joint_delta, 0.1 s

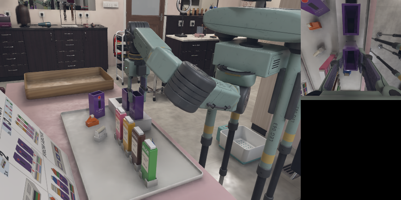R joints -15 108 65 123 61 100 -9, 443 -274 993, 0 0 -100, -96 27 0, 36. Torso joints 617. Base. Camera 978 371 1343, -63 -67 -40, -74 67 5

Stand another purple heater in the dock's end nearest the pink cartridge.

R498492513511513490498494 B500500500
